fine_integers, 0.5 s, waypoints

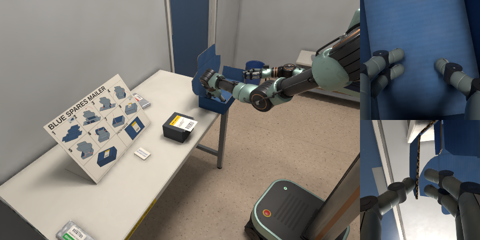R 606 -197 101, 89 42 -17, -41 91 7, 11, tips 0 -15 145, 12 13 147, -12 13 146. L 624 44 23, 11 -49 -86, -99 -4 -11, 40, tips 0 29 146, 12 -28 147, -12 -28 147. Base. Camera 2 881 750, 58 -50 -64, -69 -72 -6
60583,-19749,10137,-3197,17292,3697,1083,0,-1495,14480,1152,1344,14736,-1152,1252,14619,62401,4383,2334,19800,-19636,6390,3969,0,2889,14567,1152,-2785,14659,-1151,-2795,14653,0,0,0

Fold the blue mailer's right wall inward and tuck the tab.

57091,-21513,10712,-3190,17297,3719,4017,0,-2898,14589,1152,2839,14657,-1151,2763,14617,62233,4457,1430,19886,-19709,6433,4278,0,3203,14576,1151,-2794,14653,-1152,-2883,14673,-6,32,0
